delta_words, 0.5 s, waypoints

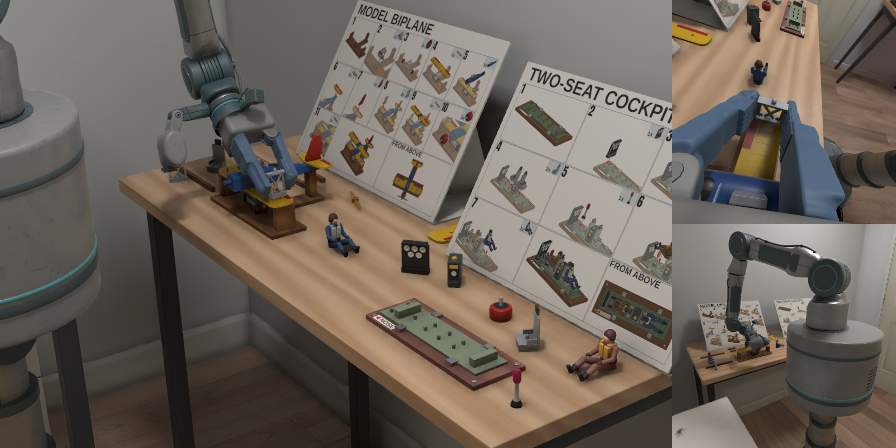R -136 645 1677, 41 57 -71, -86 -1 -50, 31. Base. Camera 726, -2 39 92, 100 4 0

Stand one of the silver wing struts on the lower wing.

R down 6 tipaway 0 close 4 B501500500
